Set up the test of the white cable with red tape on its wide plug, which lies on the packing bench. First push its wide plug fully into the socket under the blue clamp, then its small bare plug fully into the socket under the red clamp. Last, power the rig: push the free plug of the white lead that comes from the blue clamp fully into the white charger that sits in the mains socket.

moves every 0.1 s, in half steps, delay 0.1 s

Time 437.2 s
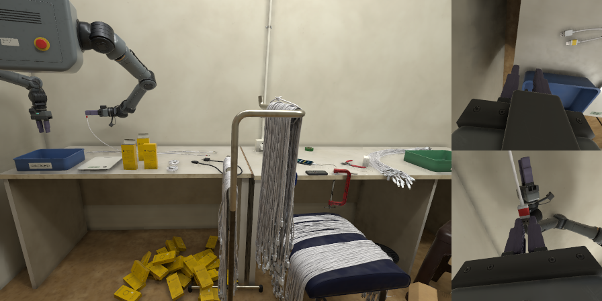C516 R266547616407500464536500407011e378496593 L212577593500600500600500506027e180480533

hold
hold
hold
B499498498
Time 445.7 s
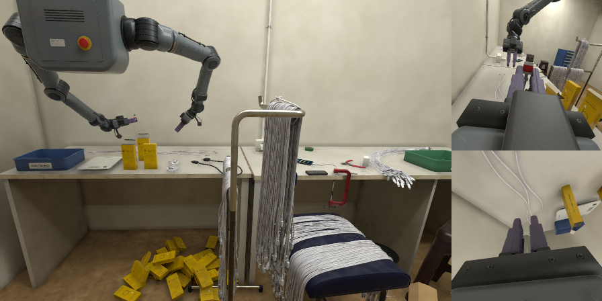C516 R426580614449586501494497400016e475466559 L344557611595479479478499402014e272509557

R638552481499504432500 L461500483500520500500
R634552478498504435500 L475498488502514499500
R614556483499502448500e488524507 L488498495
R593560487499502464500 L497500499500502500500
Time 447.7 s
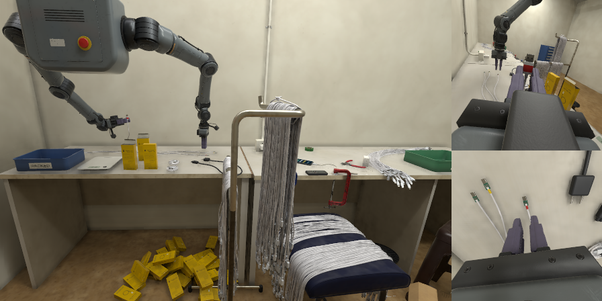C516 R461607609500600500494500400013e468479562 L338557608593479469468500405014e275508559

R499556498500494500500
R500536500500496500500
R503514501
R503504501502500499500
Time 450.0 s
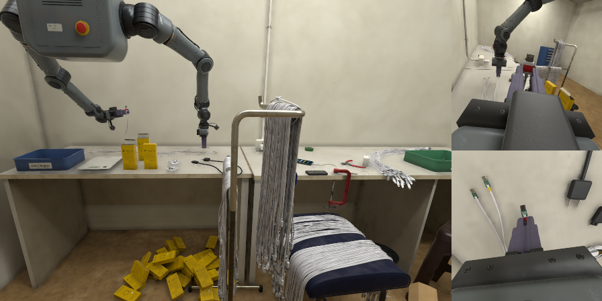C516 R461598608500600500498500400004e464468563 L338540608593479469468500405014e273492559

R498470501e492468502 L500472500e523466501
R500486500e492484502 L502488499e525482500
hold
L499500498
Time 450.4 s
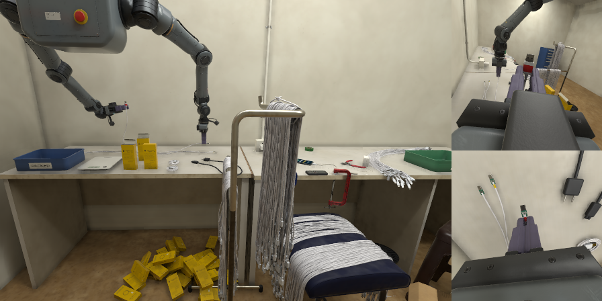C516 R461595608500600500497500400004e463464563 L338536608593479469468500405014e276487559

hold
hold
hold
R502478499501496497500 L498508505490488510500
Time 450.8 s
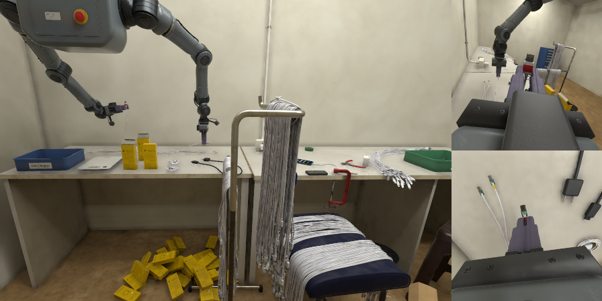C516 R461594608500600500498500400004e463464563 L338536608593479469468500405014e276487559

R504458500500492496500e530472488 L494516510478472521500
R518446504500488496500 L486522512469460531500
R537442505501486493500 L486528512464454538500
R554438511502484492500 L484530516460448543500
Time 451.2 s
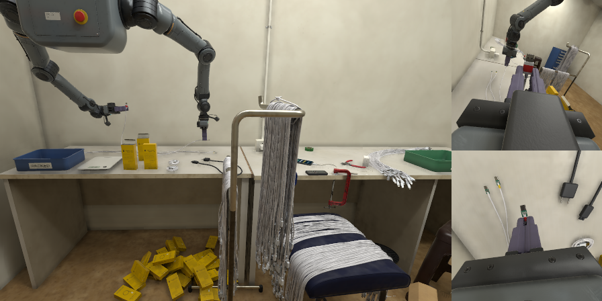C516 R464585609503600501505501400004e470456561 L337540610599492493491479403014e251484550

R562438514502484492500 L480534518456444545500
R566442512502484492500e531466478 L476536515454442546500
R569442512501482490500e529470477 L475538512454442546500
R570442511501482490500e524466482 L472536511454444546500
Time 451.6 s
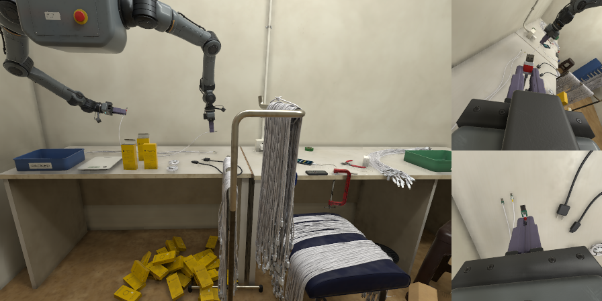C516 R478572611510599503517502401004e477448557 L333547614591530530541454421014e235479539

R570442514502484492500e523468483 L469536510454444546500
R570444514502484492500e524480478 L468536508455442547500
R569444512501482490500 L470538503455442547500
R569444512501482490500 L469534501455444547500e544496555
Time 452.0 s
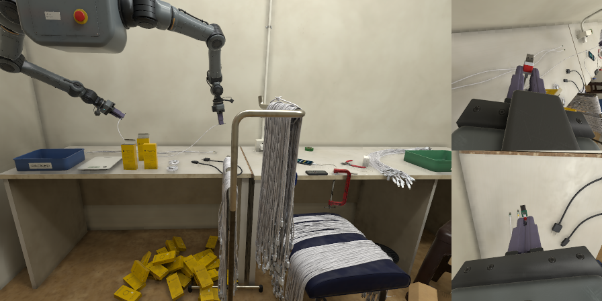C516 R493559614516599507530502405004e482442552 L326555615556569545583456465014e234476541

R568444515502484492500e518484479 L466532500455444547500e569500571
R565448514502484492500 L469528501458448544500e587508575
R559454508501486493500 L471524498462454539500e599510571
R544462510502490495500 L477516496470462533500
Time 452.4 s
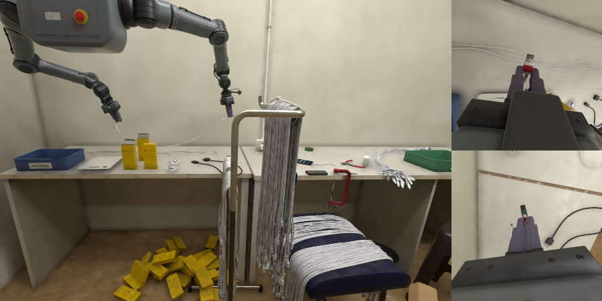C516 R509546617521597511543500410004e485438548 L318563615508595531598486517015e250477555

R531474506502492495500 L485510497477472524500
R516488500 L491508496484484513500
hold
R498500501
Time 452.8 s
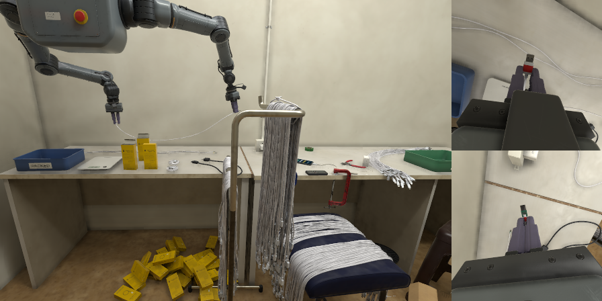C516 R513543618523597512547500412004e486437547 L316564615494598520595500531015e261478561

hold
hold
hold
hold
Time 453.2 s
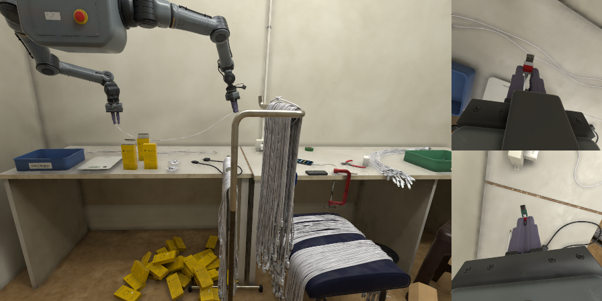C516 R513543618523597512547500411004e486437547 L316564615494598520595500531015e261478561

hold
B501496499
B502490498
B502484498
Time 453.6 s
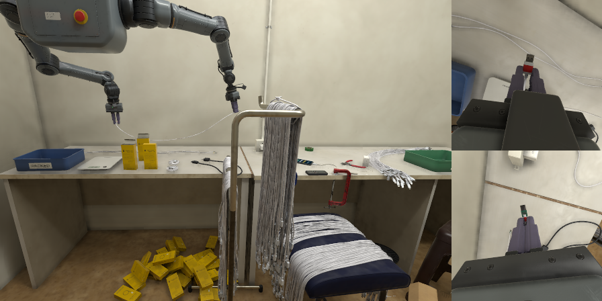C516 R515543618523597512546500411004e488437547 L318564615494598520595500531015e263478562

B503478497
B504473496
B504469495
B505464494
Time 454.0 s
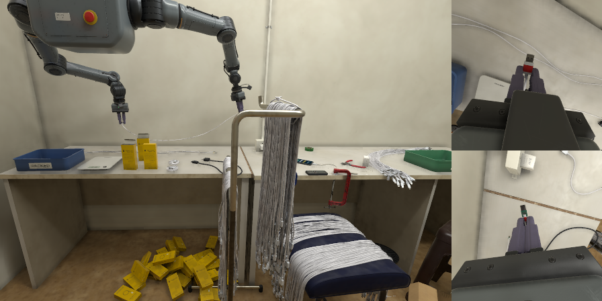C516 R526543618523597512545500411004e500437548 L329564617494598520595500530015e275478565

B506459493
B506455493
B506451492
B507447492
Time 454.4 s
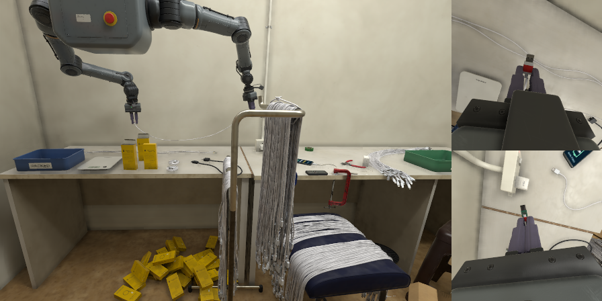C516 R550543617523597511543500410004e521437548 L353564622495598520596500527015e296478570

B508444491
B508441490
B509438490
B509435490
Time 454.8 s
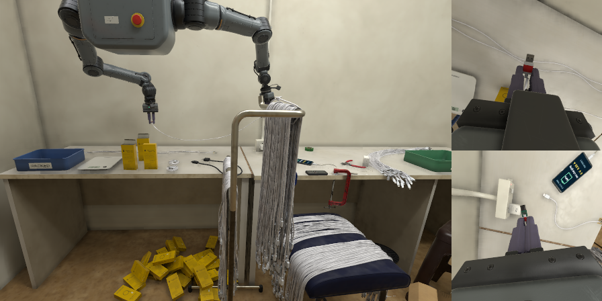C516 R580543616524597510541500409004e548437547 L383564626495598520597500525015e324478576

B509432489
B509430489
B509429489
B509429488
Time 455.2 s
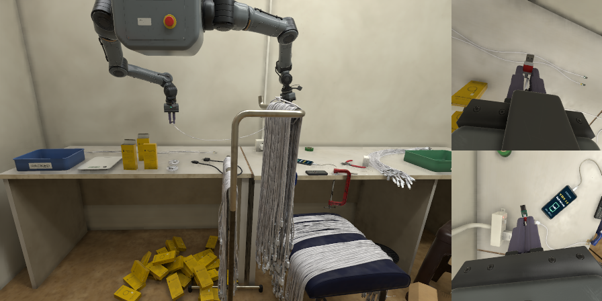C516 R615543614524597510537500407004e580437546 L418564630496598520598500521015e358478582

B509428488
B509427488
B509427489
B509428489
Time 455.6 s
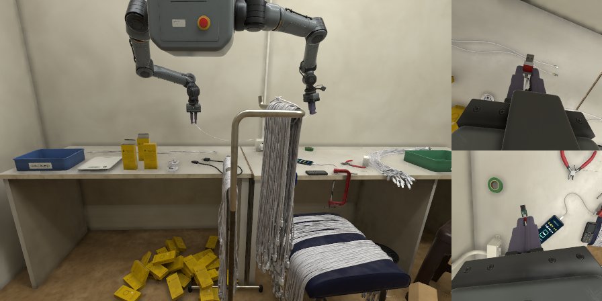C516 R647543610524597509534500406004e614437543 L451564633497598520598500518015e393478587

B510429489
B510430488
B509432489
B509434490
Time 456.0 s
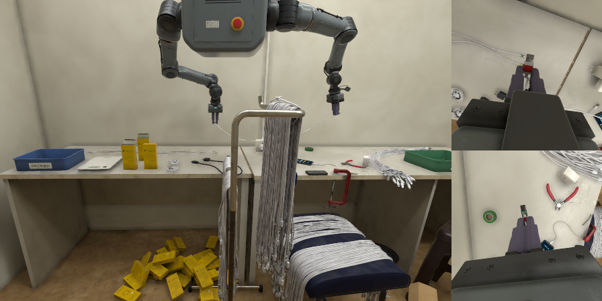C516 R686542605525597508531500405004e647437539 L491564635498598521599499514015e427478591

B508437490
B508440490
B508443491
B508446491
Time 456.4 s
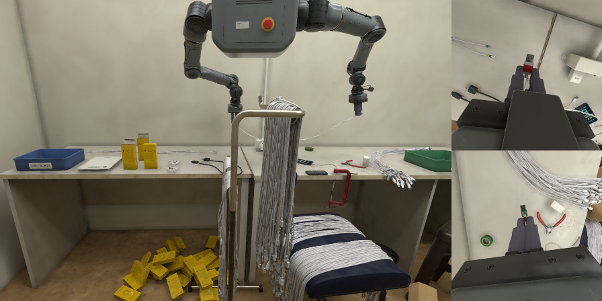C516 R716543599525597507528500404004e675437535 L522564635498598521599500511015e457478594

B507450492
B506454493
B505458493
B505463494
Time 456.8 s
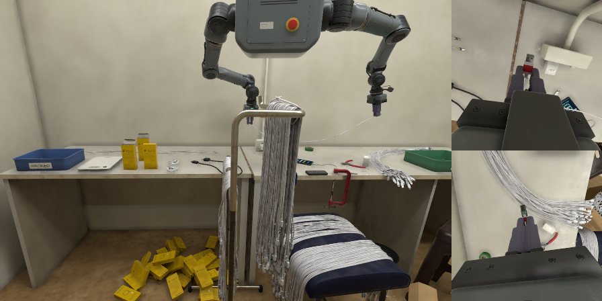C516 R739543594525597507526500403004e697437531 L546564635499598521600500509015e480478595

B505468495
B504473496
B503478496
B502483497
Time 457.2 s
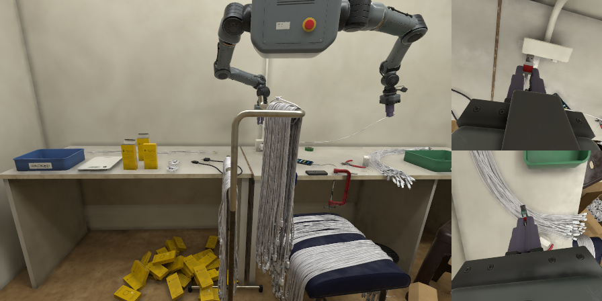C516 R752543592525597506525500403004e710437529 L559564635499598521600500508015e494478595

B502488498
B501493499
hold
hold
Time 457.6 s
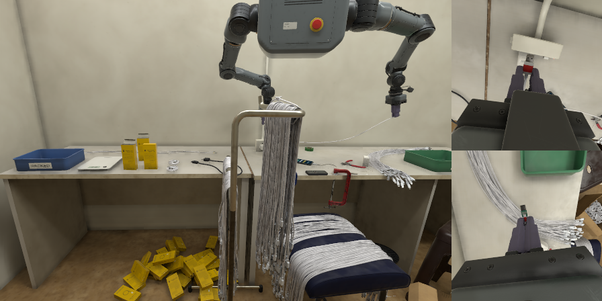C516 R757542590525597506524500403004e713437528 L565564635499598521600500507015e498478595

hold
hold
hold
hold
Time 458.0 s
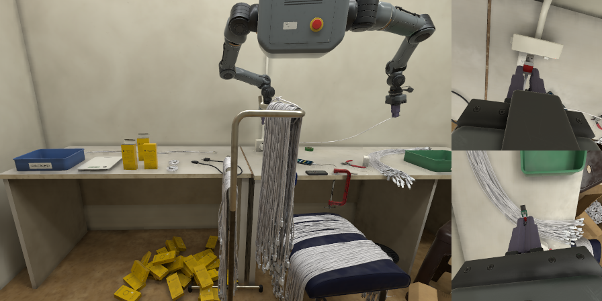C516 R757543590525597506524500403004e713437528 L564564635499598521600500507015e498478595

hold
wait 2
Le501510493
Le500530479
Le503544469
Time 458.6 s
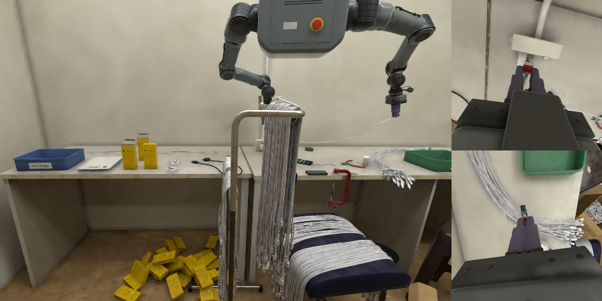C516 R757543590525597506524500403004e713437528 L564564635499598520600500507015e498481593

Le507548464
Le510546460
Le513546461
L500500500e516544459
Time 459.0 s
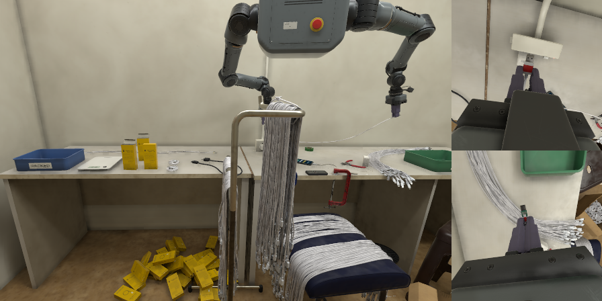C516 R757543590525597506524500403004e713437528 L564564635499598520600499507015e500491585

Le520542457
Le522538458
Le524538457
Le524536457
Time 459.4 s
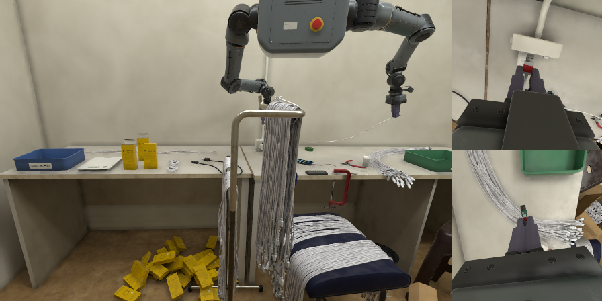C516 R757543590525597506524500403004e713437528 L564564635499598520600499507015e505500576

Le523532455
Le523528455
Le520526457
Le516524459
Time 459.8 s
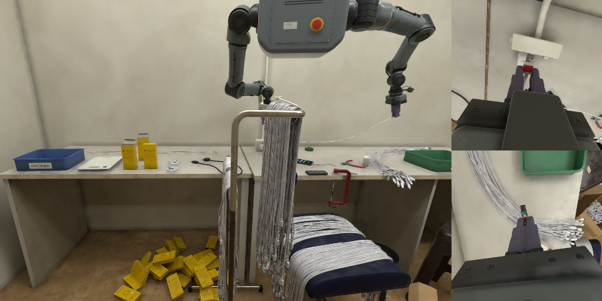C516 R757543590525597506524500403004e713437528 L564564635499598520600499507015e510506566

Le511520462
Le507516467
Le504514470
Le502514471
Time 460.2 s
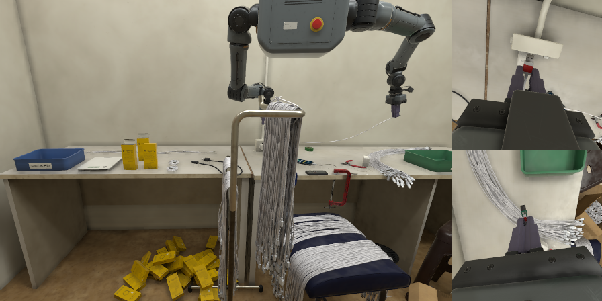C516 R757543590525597506524500403004e713437528 L564564635499598520600500507015e513510559

Le501512472
Le500510475
Le497508479
Le498506480
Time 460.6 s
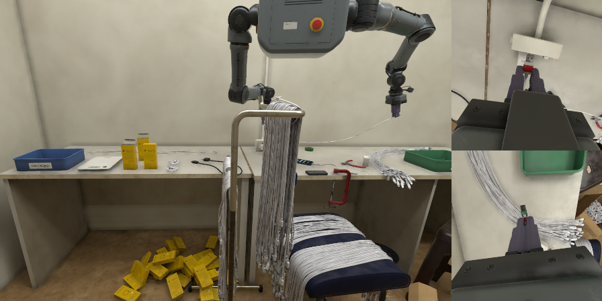C516 R757543590525597506524500403004e713437528 L564564635499598520600500507015e513512553

hold
Le498506485
hold
R499500494 L500502491e499506482
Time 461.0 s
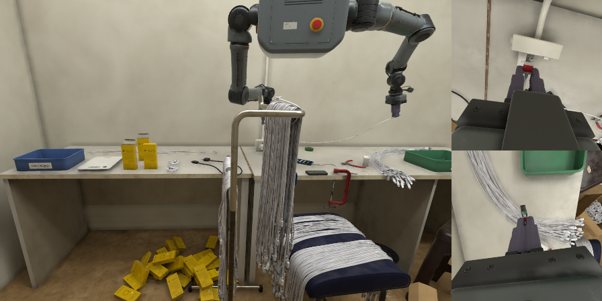C516 R757543590525597506524500403004e713437528 L564564634499598521600499507015e514513550

R496500480 L495500466
R490502457 L493502429
R485504435 L488502399
R483504427 L485502382
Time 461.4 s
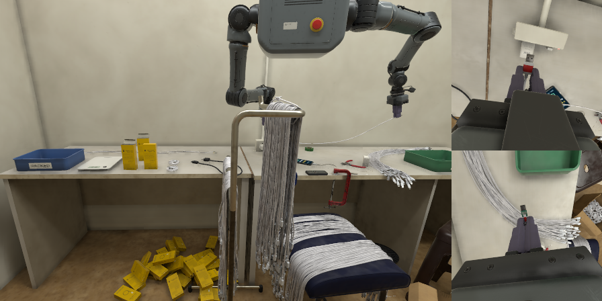C516 R754543582525597506524500403004e716436519 L563564621499598521600499507015e507516539

R482502421 L486504371
R481502417 L485504365
R480504415 L484502363
R480504415 L485502365
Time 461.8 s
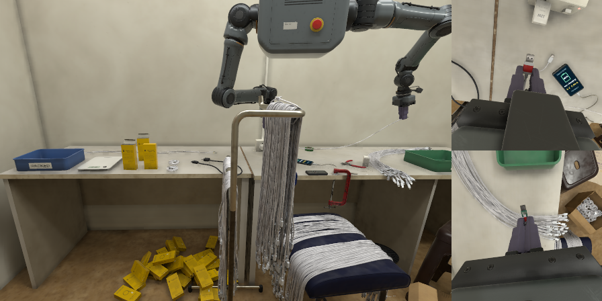C516 R750543564525597506524500403004e717436499 L559564591499598521600500507015e488513525

R481504417 L486502366
R481504417 L487502365500502500500
R482504421500498500500 L486502371
R481504424498496501500e480504422 L486502375e454464573
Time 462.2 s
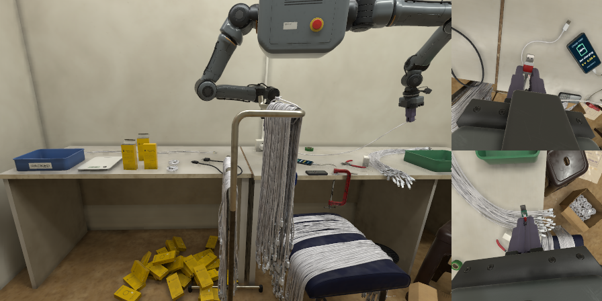C516 R746544545525597506524500403004e715435481 L556565562499598522600500506015e467504535

R480504427496486502500 L489502376e485476577
R480504427497476504500 L489504376e510486581
R476506427496472505500 L488506379498500501500e533498573
R469508428496470505500 L490508378e553510555
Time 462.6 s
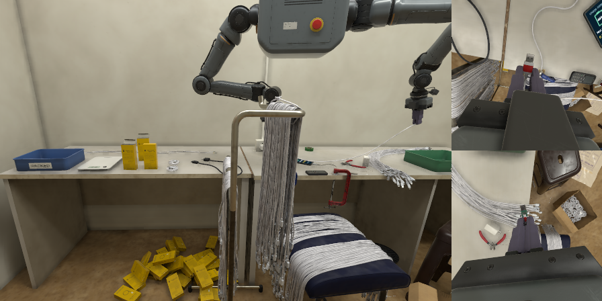C516 R741545529522597507539498408004e709436465 L553565534499598521600499506015e469500553

R463514433496468505500 L492510386e564520533
R454522441495468503500 L494514398e564528513
R443528451495470503500 L500520418e560528497
R432534460494470506500 L507524434e553526489
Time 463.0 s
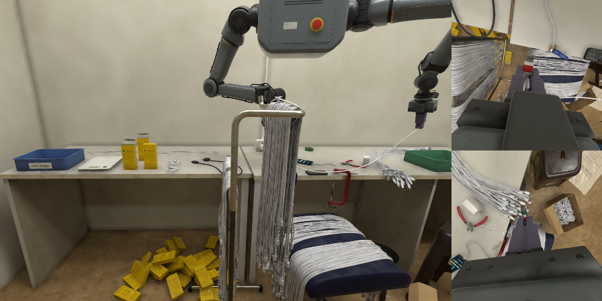C516 R729551515517598508562496422004e704433455 L552568510499598521600500506015e483505557

R426538470494470506500 L512528452e545520487
R421542477496468505500 L514534467e537516489
R415546483496468505500e522482536 L514538481e530512493
R412548482495470503500e539476567 L515540490e525508495
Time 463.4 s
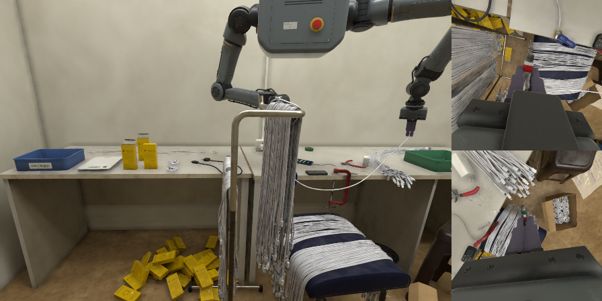C516 R713559511512599508577495437004e705431457 L554575503499598521600500506015e492509555

R412550485496470505500e542490584 L517542498e524506498
R413550487496470505500e540512592 L513544499
R412554489496468505500e535532597 L513546502
R412556494496468505500e527552595 L512546505
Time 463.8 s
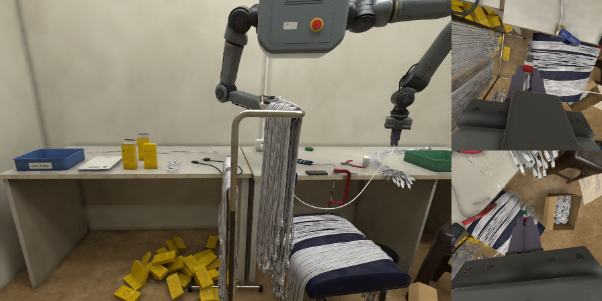C516 R694571508508599507590496457004e714433477 L557585502499598521600500506015e498510554

R414560497495470503500e514568588 L510546506498502501500
R415564499493470504500e502582574 L510546506
R415568503494468506500e492588564 L512546505
R415570503494470506500e483592560 L512546505e519502497
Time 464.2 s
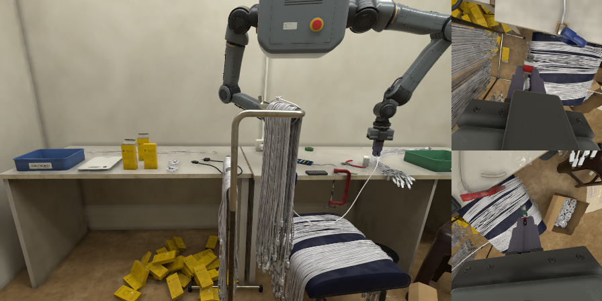C516 R675585508503600504598497480004e715450495 L560595504498598521600500506015e503511554

R418572509496470505500 L512546505e511504491
R418572509495470503500 L510546506e512506489
R425568509496474502500 L512544505e518506490
R433560507496484502500 L511538503e515504490
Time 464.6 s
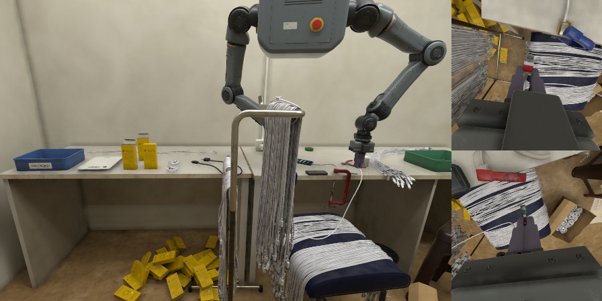C516 R657601510500600501600500502004e708471508 L562606505498598521600500506015e506512551

R447550507498492501500 L508530502e507504487
R459536504 L505522502e503504489
R477520504 L504514503e502502495
Le501500497
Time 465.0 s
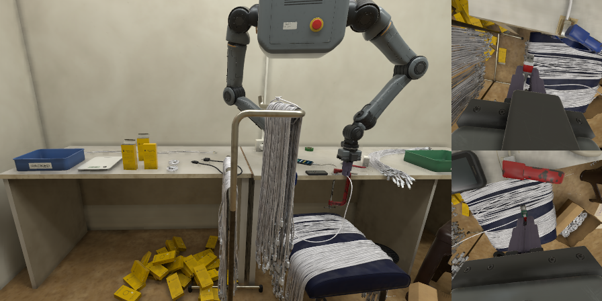C516 R648609511500600500600500505004e701481513 L563611506498598520600500506015e507513549

R500500500
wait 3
R502500499
hold
R502500499
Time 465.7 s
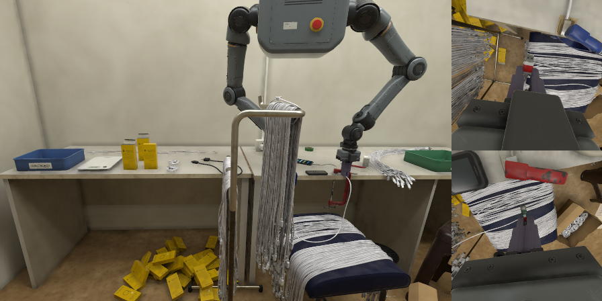C516 R648609511500600500600500505004e701481513 L564611506499598520600500506015e507513549

hold
hold
L509504504
L521508509
L534510516
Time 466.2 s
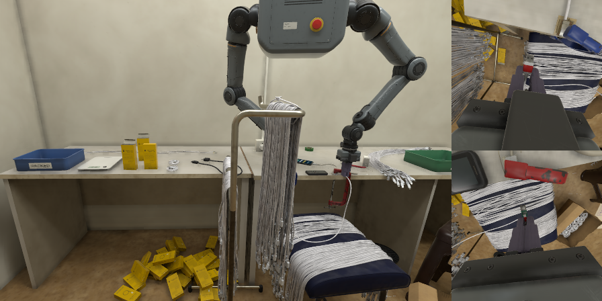C516 R648609511500600500600500505004e701481513 L567612507498598521600500506015e508513548

L541512521
L541514525
L535514526497500499500
L522508524
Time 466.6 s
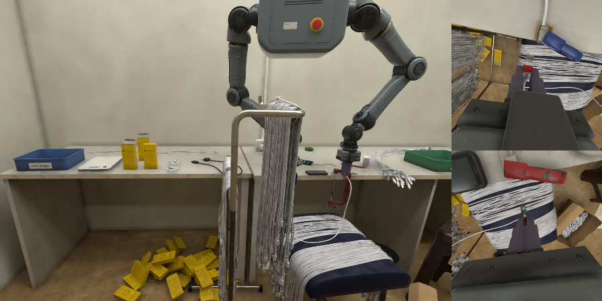C516 R648609511500600500600500505004e701481513 L575615512499598519600500506015e512514546

L511504519
L502502512
hold
hold
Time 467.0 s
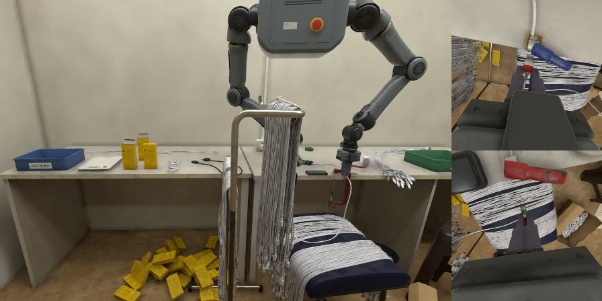C516 R648609511500600500600500505004e701481513 L575615514499598519600500506015e512514547

hold
L501500502
L501500506
L500500509
L499498510
L499500510
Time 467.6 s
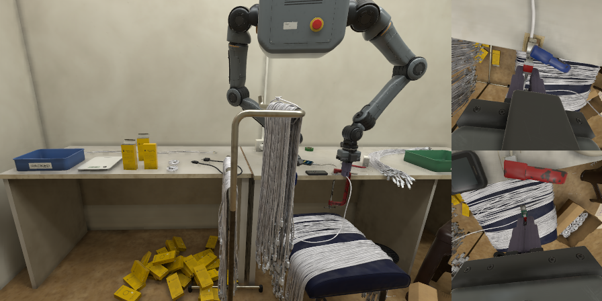C516 R648609511500600500600500505004e701481513 L575615516499598519600500506014e512514547

L499500510
L499500507
hold
hold
